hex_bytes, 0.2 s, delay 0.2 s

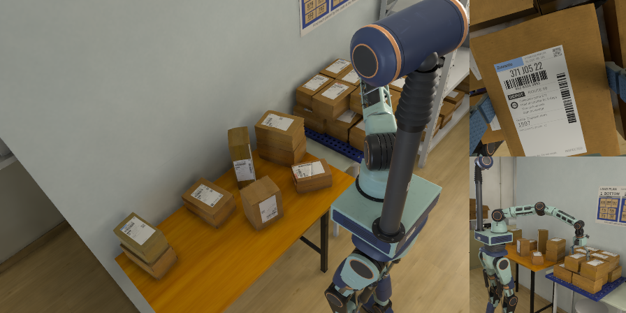R 487 1109 1478, -12 98 13, 73 0 68, 135. Base. Camera 2027, -11 68 72, 99 16 0

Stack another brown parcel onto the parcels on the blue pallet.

80380A7FC800800800111800800800
